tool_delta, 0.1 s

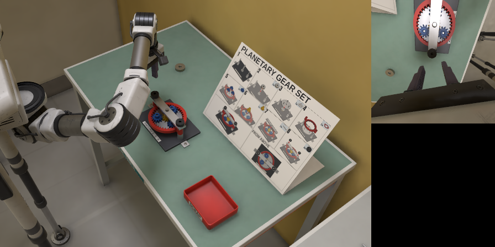R -120 915 997, 0 100 0, -60 0 -80, 42. Base. Camera 1932, 0 76 65, 100 0 0

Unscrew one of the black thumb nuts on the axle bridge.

R507497520500500535500
